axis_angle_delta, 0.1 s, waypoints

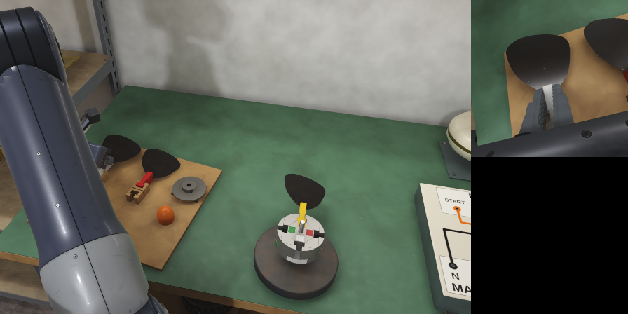R 425 442 51, 64 11 -76, 18 -98 0, 12. Base. Camera -50 -201 692, 66 38 -65, 51 -86 2

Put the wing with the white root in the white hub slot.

position: -0.4 -1.4 4.7; rotation: -0.72 0.50 -0.48 0.2; gripper: 0.0
base: 0.0 0.0 0.0
